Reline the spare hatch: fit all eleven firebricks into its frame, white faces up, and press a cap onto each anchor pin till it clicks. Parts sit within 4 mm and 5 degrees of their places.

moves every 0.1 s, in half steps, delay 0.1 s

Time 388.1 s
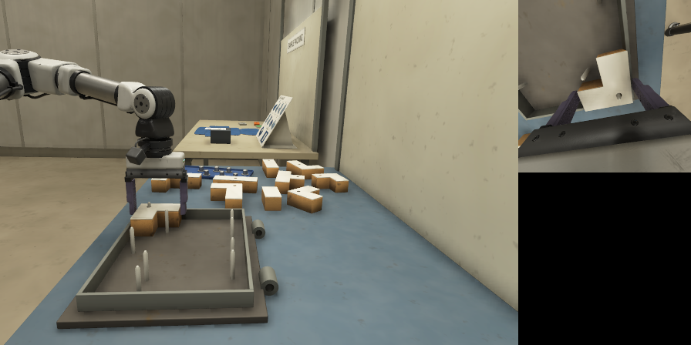C515 R448568418500600500400500492095e364496448

hold
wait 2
R500478500
R500458504500498500500
R496448532500486500500
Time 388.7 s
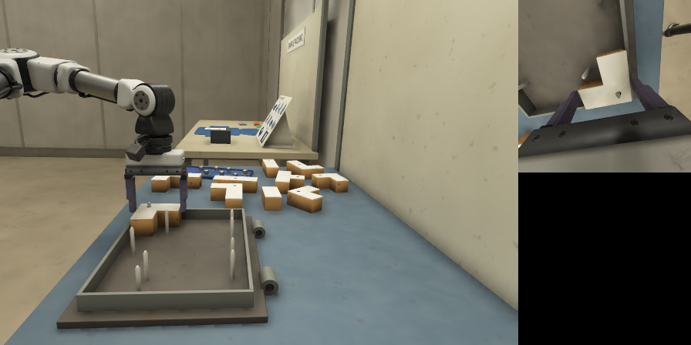C515 R448563418500600500400500492095e363494448

R493454562500468500468
R488468592500454500500
R486484609500444500500
R485494618500440500500
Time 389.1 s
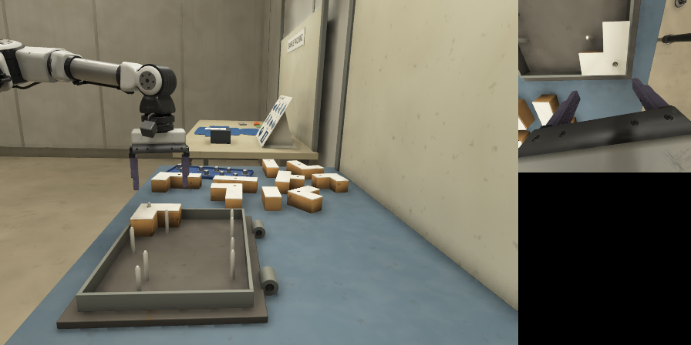C515 R446556436500600499407500462095e356491445

R485496619502440501500
R485498619502440501500
R485500619502438501500
R485504619502440501500
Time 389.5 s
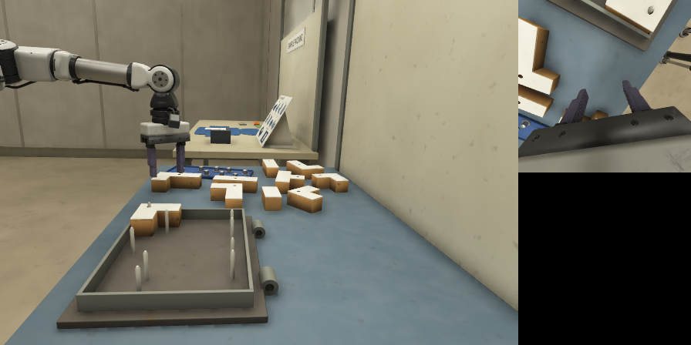C515 R443555464500600499438499422063e355492445

R485506619502440501500
R485508618502440501500
R486510613503442499500
R488510601503448499500
